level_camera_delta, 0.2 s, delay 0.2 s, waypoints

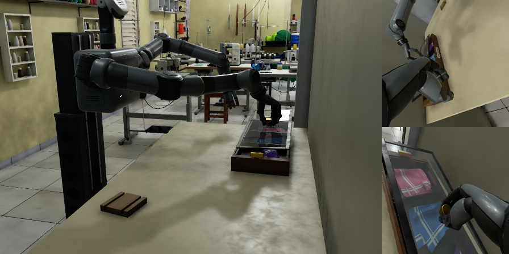R 324 384 1499, 0 100 1, 94 -1 34, 12, tips 16 30 122, 25 62 124, 6 56 124, -13 55 121. L 208 382 1863, 34 94 -2, 10 -1 99, 34, tips 17 -21 123, 26 -72 125, 6 -72 124, -15 -73 121. Base. Camera 501, 0 26 97, 100 1 0

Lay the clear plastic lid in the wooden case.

R503514498500500499488t504529488i498476490m500493496r500500500 L499499500500498500499t500500500i500500500m500500500r500500500 B500500500
